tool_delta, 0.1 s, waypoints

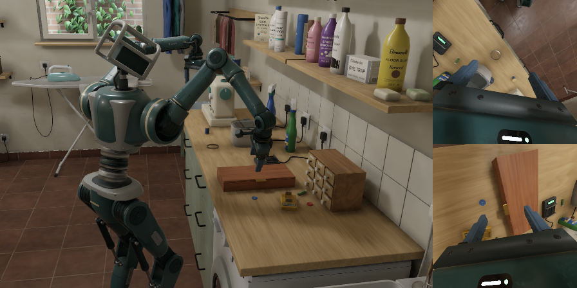R 167 617 1508, -8 91 42, -17 -42 89, 80. L -92 424 2029, 0 100 0, -76 0 65, 110. Base. Camera 774, 1 34 94, 100 -2 0

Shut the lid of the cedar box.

done
